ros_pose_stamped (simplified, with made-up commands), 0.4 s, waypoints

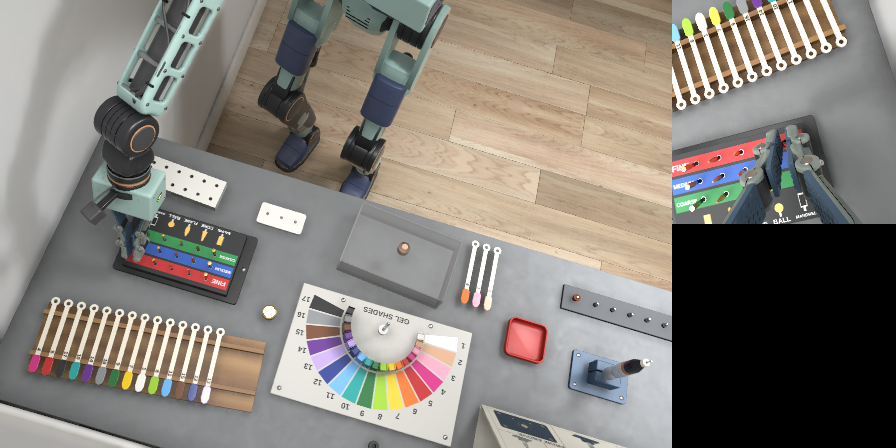R 751 -34 82, 33 9 -94, 28 -96 1, 7. Base. Camera 942 356 1161, -37 -10 -92, -53 84 11
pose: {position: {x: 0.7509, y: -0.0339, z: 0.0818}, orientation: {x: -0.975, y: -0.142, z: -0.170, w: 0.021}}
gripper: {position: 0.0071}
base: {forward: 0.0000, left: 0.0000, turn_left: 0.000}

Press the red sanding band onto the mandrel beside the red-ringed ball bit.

pose: {position: {x: 0.7510, y: -0.0333, z: 0.0682}, orientation: {x: -0.975, y: -0.142, z: -0.170, w: 0.021}}
gripper: {position: 0.0000}
base: {forward: -0.0001, left: 0.0000, turn_left: 0.000}
